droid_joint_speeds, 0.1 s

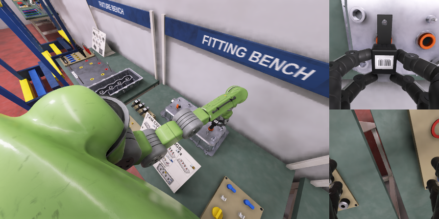R joints 78 -50 89 73 121 147 -22, 146 -494 167, 0 0 -100, 42 91 0, 126, tips 18 -74 147, 18 74 147, -18 74 147, -18 -74 147. L joints -20 29 53 15 40 -119 -38, 609 4 167, 0 0 -100, 14 99 0, 27, tips 18 21 146, 18 -22 145, -18 -16 144, -18 16 144. Torso joints 840. Base. Head 38 53. Camera 90 44 805, 47 37 -80, 61 -79 0

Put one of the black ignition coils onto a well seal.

[-0.06, 0.03, 0.00, -0.02, -0.03, 0.01, 0.05, 0.00, 0.000, 0.000, 0.000, 0.000, 0.000, 0.000, 0.000, 0.000, 0.000, 0.000, 0.000, 0.000, 0.01, 0.13, -0.49, 0.06, -0.21, 0.41, -0.23, 0.90, 0.000, 0.000, 0.000, 0.000, -0.027, 0.041, 0.000, 0.030, -0.030, 0.000, -0.038, -0.039, -0.003, 0.000, 0.000, 0.00, 0.00, 0.00]
